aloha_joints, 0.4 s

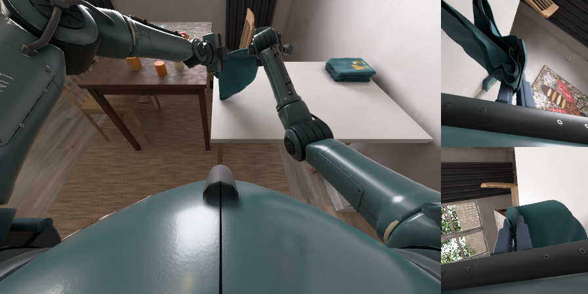R joints 59 -3 -16 56 -14 -57 -72, 780 -157 1010, 88 -14 -45, -47 -12 -87, 8. L joints 104 2 -138 56 161 7 83, 750 -24 1010, 79 -50 -35, 46 11 88, 8. Torso joints 368. Base. Head 0 54. Camera 102 0 1286, 58 0 -81, 0 -100 0
[1.822, 0.043, -2.414, 0.969, 2.818, 0.125, 1.441, 0.07, 1.032, -0.058, -0.288, 0.978, -0.252, -0.989, -1.262, 0.07, 0.368, 0.000, 0.000, 0.000, 0.001, 0.948]

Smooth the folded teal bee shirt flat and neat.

[1.821, 0.046, -2.415, 0.975, 2.818, 0.129, 1.441, 0.05, 1.029, -0.056, -0.288, 0.977, -0.256, -0.986, -1.260, 0.05, 0.368, 0.000, 0.000, 0.000, 0.001, 0.948]
